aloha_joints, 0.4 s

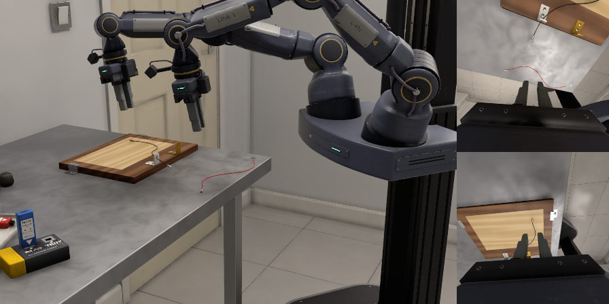R joints 13 69 35 21 -44 101 -131, 652 -291 975, -14 16 -98, -78 -63 1, 20. L joints -31 59 -20 58 -1 82 161, 552 29 987, -17 5 -98, -62 -78 7, 18. Torso joints 541. Camera 1016 1336 1372, -36 -88 -31, -92 38 -1
[-0.543, 1.032, -0.351, 1.004, -0.021, 1.433, 2.812, 0.16, 0.233, 1.207, 0.613, 0.362, -0.763, 1.762, -2.282, 0.18, 0.541]

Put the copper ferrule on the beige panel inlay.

done
